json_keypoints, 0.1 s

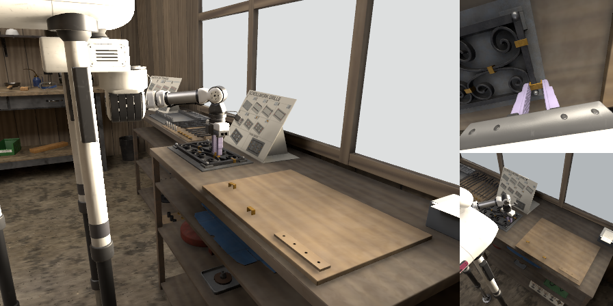R 609 129 70, -1 -1 -100, 2 -100 1, 25. Base. Camera 33 -1001 434, 47 84 -28, 87 -49 1
{"arm": {"points": [610.2, 130.4, 189.6, 608.7, 151.8, 69.4, 609.6, 107.0, 69.8]}, "base": [0.0, 0.0, 0.000]}

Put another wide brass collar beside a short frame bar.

{"arm": {"points": [612.8, 141.5, 174.6, 611.8, 151.1, 54.6, 612.2, 131.1, 54.6]}}
